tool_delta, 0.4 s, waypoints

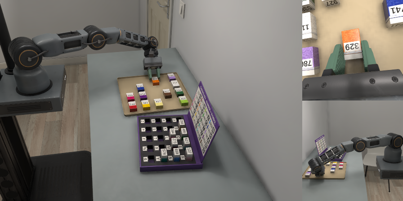R 29 775 1283, 14 68 -72, -98 -1 -20, 34. Base. Camera 804, 1 59 81, 100 -2 0

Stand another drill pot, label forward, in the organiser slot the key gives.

R525502489500492512496 B500500500
